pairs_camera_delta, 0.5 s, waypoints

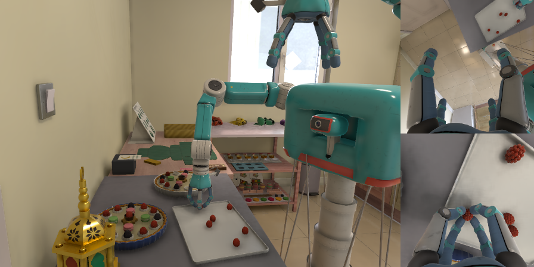R -1 266 1040, -2 98 22, -4 22 -98, 16, tips 0 -13 124, 15 0 123, 0 16 124, -15 0 123. L 191 -136 527, -2 98 21, -48 -20 85, 126, tips 0 73 123, 73 0 123, 0 -73 123, -73 0 123. Base. Camera 1272, 2 -98 -21

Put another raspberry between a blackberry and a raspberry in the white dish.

R: position x=-24 y=-61 z=+54 rotation rx=-0.1 ry=+2.1 rz=+0.5 grip=-15 thumb thumb_x=+0 thumb_y=+5 thumb_z=-3 index index_x=-5 index_y=+0 index_z=-2 middle middle_x=+0 middle_y=-8 middle_z=-4 ring ring_x=+6 ring_y=+0 ring_z=-3 | L: position x=+0 y=+0 z=+0
